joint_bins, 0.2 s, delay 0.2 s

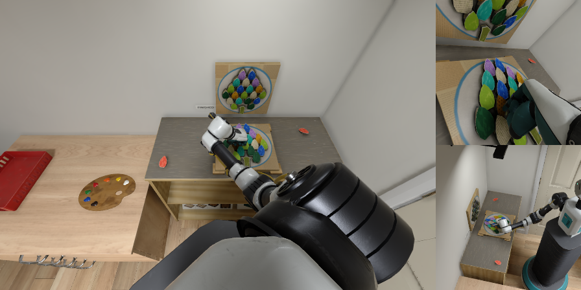R joints 14 18 73 -20 -91 95, 409 -475 48, 0 -1 -100, -17 -98 0, 0, tips 21 44 80, 18 46 124, 6 43 75, -10 40 66, -22 38 60. Torso joints 451. Base. Head -40 52. Camera 46 -52 747, 47 -39 -79, -64 -77 0

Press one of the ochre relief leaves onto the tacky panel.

137 118 125 118 122 126 0 128 128 128 127 129 128 128 128 128 128 128 128 128 128 128 128 128 128 128 128 128
